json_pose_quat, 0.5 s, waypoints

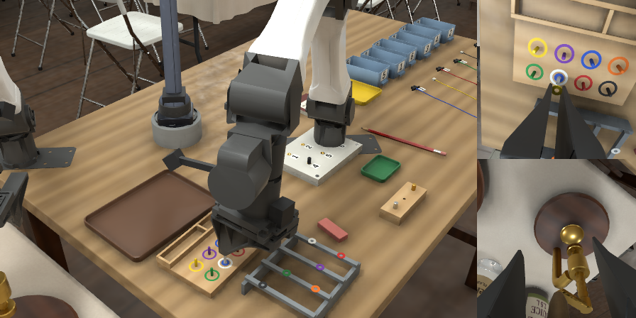R 386 -224 125, 6 -1 -100, 1 100 -1, 75. L 377 85 48, 8 -9 -99, -74 66 -12, 11. Camera 928 77 577, -82 4 -57, 6 100 -1
{"right": {"position": [0.386, -0.224, 0.125], "rotation": [0.029, 0.004, 1.000, -0.005], "gripper": 0.075}, "left": {"position": [0.377, 0.085, 0.048], "rotation": [0.021, -0.410, 0.910, -0.056], "gripper": 0.011}}

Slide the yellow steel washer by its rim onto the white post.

{"left": {"position": [0.378, 0.084, 0.042], "rotation": [0.021, -0.409, 0.910, -0.056], "gripper": 0.008}}
